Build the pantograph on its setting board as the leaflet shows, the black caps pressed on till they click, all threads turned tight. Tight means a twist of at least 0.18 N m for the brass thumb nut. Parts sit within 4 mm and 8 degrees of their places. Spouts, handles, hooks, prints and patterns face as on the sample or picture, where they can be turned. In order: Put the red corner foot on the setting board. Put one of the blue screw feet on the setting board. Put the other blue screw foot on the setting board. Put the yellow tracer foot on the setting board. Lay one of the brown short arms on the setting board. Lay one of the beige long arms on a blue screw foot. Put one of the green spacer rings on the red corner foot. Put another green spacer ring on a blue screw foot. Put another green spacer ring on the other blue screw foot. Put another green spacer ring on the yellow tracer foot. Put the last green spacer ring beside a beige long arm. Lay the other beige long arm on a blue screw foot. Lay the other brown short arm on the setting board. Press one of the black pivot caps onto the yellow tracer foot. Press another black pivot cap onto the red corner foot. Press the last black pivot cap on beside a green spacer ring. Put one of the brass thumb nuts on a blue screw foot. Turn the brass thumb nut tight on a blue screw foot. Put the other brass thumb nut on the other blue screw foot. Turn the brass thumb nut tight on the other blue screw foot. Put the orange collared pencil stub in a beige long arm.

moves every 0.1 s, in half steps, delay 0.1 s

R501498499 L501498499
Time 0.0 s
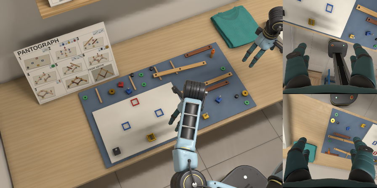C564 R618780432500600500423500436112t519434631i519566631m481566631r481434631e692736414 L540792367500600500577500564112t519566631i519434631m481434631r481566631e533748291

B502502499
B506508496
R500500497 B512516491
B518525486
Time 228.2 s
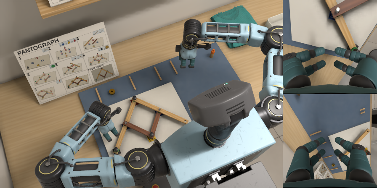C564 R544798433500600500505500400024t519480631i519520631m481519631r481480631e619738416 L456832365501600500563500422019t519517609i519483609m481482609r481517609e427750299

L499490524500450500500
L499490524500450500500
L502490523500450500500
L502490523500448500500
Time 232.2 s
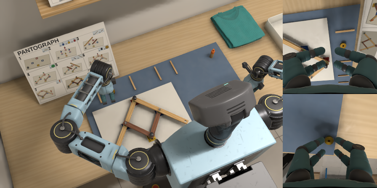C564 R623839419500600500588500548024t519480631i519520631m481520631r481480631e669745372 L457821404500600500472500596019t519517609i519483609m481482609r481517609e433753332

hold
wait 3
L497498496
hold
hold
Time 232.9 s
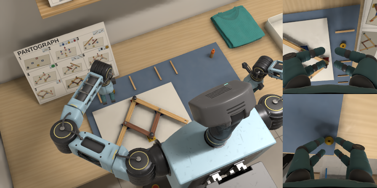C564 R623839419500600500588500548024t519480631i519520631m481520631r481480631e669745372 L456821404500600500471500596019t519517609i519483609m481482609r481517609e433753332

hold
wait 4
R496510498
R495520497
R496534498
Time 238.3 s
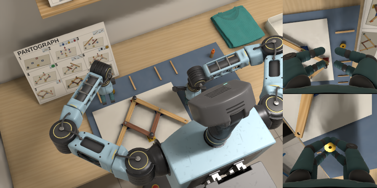C564 R550831402501600500494500600000t519495631i519508632m481508631r481493631e620752416 L456821404500600500471500596019t519517609i519483609m481482609r481517609e433753331

R384478468499446502500
R384478468499446502500
R390482469501450503500
R402488473501456503500
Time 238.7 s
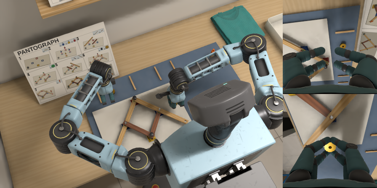C564 R531828397501600500466501594000t519495631i519508632m481508631r481493631e601752417 L456821404500600500471500596019t519517609i519483609m481482609r481517609e433753331

R426498478501466503500
R455508486
R480512495
R495510497499496502500
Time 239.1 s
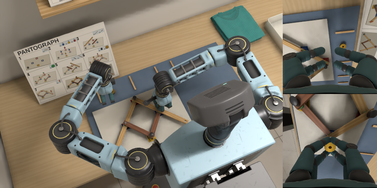C564 R517827394501600500447501585000t519495631i519508632m481508631r481493631e588753415 L456821404500600500471500596019t519517609i519483609m481482609r481517609e433753331

hold
hold
R503500499
hold
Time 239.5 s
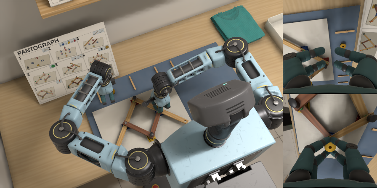C564 R516828393500600500446501584000t519495631i519508632m481508631r481493631e587754415 L456821404500600500471500596019t519517609i519483609m481482609r481517609e433753331

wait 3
R504498500
hold
R504498500
hold
hold
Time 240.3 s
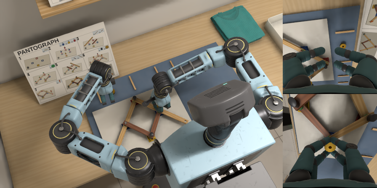C564 R516828394500600500446501584000t519495631i519508632m481508631r481493631e587754415 L456821404500600500471500596019t519517609i519483609m481482609r481517609e433753331

hold
R503500499
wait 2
R504510497
R504520497
R504524497
R504524497
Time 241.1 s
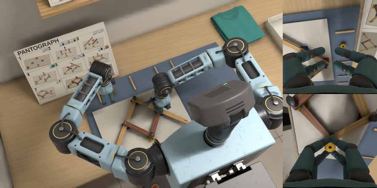C564 R516830394500600500446501584000t519495631i519508632m481508631r481493631e587754415 L456821404500600500471500596019t519517609i519483609m481482609r481517609e433753331

R504522497
R503520499
hold
R501506498
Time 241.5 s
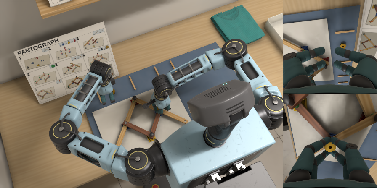C564 R517834393500600500446501584000t519495631i519508632m481508631r481494631e587756414 L456821404500600500471500596019t519517609i519483609m481482609r481517609e433753331

hold
hold
hold
R503500499500542500500
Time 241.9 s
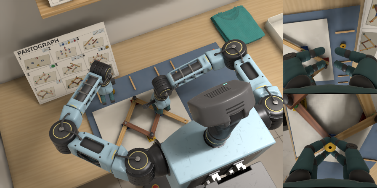C564 R516834393500600500446500584000t519495631i519508632m481508631r481494631e586757414 L456821404500600500471500596019t519517609i519483609m481482609r481517609e433753331

R503500499501586498500e498502499
R503500499501622498500
R503500499501636498500
R503500499500642500500
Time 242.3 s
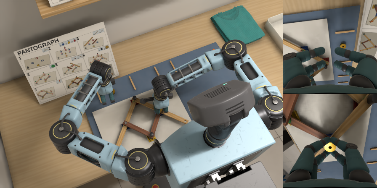C564 R516834393501600500477501597000t519495631i519508632m481508631r481494631e586757414 L456821404500600500471500596019t519517609i519483609m481482609r481517609e433753331

R503500499502644501500
R504500500503644499500
R503500499501644498500
R504502497500642500500
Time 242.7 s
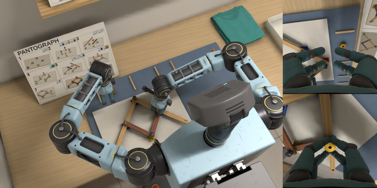C564 R516834393501600500560500580000t519495631i519508632m481508631r481494631e587760414 L456821404500600500471500596019t519517609i519483609m481482609r481517609e433753331

R504500497500642500500
R504500497500642500500
R503500499501644498500
R503502499501644498500
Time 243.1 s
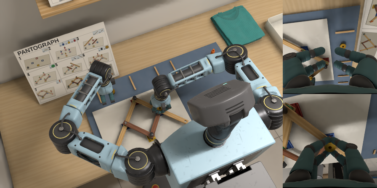C564 R516835393500600499599500515000t519495631i519507632m481508631r481494631e589763413 L456821404500600500471500596019t519517609i519483609m481482609r481517609e433753331

R504502497501644498500
R504500497501644498500
R504500497501644498500
R503500499500642500500
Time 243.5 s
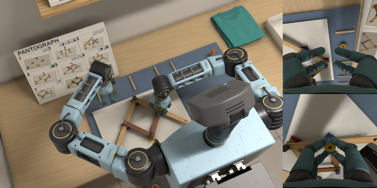C564 R516835393501600499580499440000t519495631i519507632m481508631r481494631e589767412 L456821404500600500471500596019t519517609i519483609m481482609r481517609e433753331

R503502499502642501500
R503502499503642499500
R503500499501644498500
R503500499501644498500
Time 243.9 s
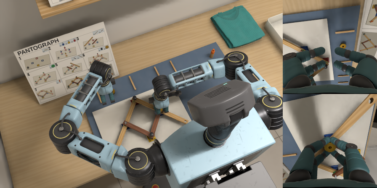C564 R516835393501600500516500401000t519495631i519507632m481508631r481494631e590771411 L456821404500600500471500596019t519517609i519483609m481482609r481517609e433753331

R503502499500644500500
R503502499502644501500
R504500497502636501500
R504500497500600500500
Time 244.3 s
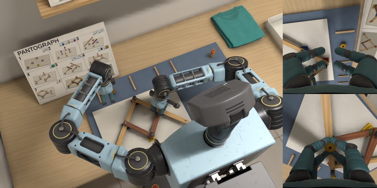C564 R516835394501600500441500419000t519495631i519507632m481508631r481494631e591776408 L456821404500600500471500596019t519517609i519483609m481482609r481517609e433753331

R503500499500558500500
hold
hold
hold
